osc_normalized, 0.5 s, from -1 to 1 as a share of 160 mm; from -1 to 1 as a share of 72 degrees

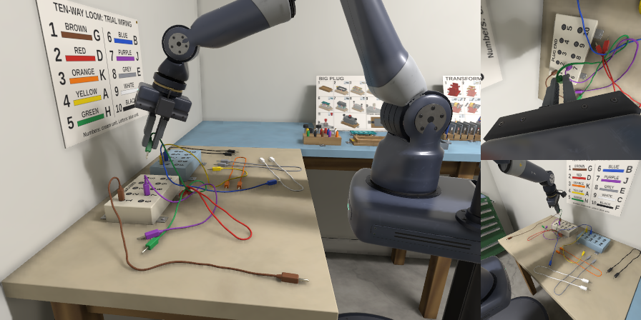R 614 225 173, 36 13 -92, -69 -64 -36, 11. Base. Camera 193 771 349, 33 -89 -32, -94 -35 -1

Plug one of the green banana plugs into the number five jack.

[0.391, -0.374, -0.231, -0.398, -0.135, 0.102, 1.00, 0.000, 0.000, 0.000]
